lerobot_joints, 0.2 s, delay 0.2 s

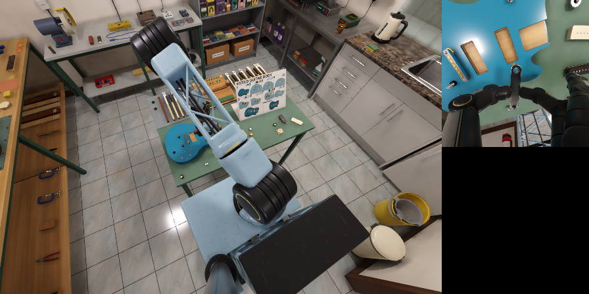R joints -14 62 -21 111 58 19 60, 623 -57 123, -2 -5 -100, -41 -91 5, 12, tips 0 -19 158, 30 106 171, 0 16 160, -30 112 167. Torso joints 825. Camera -2 171 1119, 43 -23 -87, -48 -88 0
{"j1.pos": -13.6, "j2.pos": 61.8, "j3.pos": -21.2, "j4.pos": 111.3, "j5.pos": 58.3, "j6.pos": 18.8, "j7.pos": 60.3, "grip.pos": 8, "thumb_x.pos": 0.0, "thumb_y.pos": -18.9, "thumb_z.pos": 157.7, "index_x.pos": 30.3, "index_y.pos": 105.7, "index_z.pos": 171.0, "middle_x.pos": 0.0, "middle_y.pos": 16.0, "middle_z.pos": 159.8, "ring_x.pos": -30.3, "ring_y.pos": 112.0, "ring_z.pos": 167.5, "t1.pos": 824.7}

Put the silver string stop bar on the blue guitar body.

{"j1.pos": -25.2, "j2.pos": 64.6, "j3.pos": -23.5, "j4.pos": 102.9, "j5.pos": 52.4, "j6.pos": 24.2, "j7.pos": 63.4, "grip.pos": 0, "thumb_x.pos": 0.0, "thumb_y.pos": -17.2, "thumb_z.pos": 156.8, "index_x.pos": 30.3, "index_y.pos": 105.6, "index_z.pos": 171.1, "middle_x.pos": 0.0, "middle_y.pos": 13.2, "middle_z.pos": 158.8, "ring_x.pos": -30.3, "ring_y.pos": 114.3, "ring_z.pos": 166.2, "t1.pos": 823.2}
